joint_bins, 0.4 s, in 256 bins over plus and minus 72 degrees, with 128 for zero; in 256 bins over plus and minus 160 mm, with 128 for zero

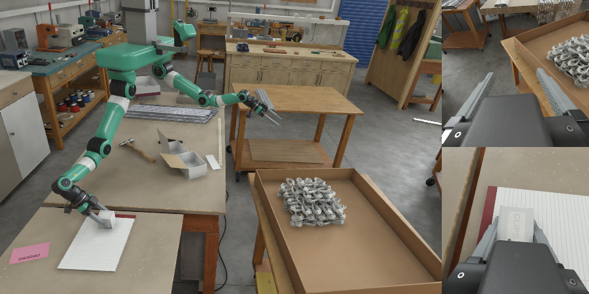R joints 91 39 46 -140 99 73, 150 -596 25, 64 21 -74, 31 -95 0, 50. L joints 0 57 55 0 -50 0, 718 199 281, 88 0 -47, 0 -100 0, 80. Torso joints 328. Base. Camera 843 -1360 955, -24 84 -49, 95 31 7

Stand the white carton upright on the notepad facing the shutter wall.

128 128 127 128 127 128 234 128 128 128 128 128 128 255 128 128 128 128
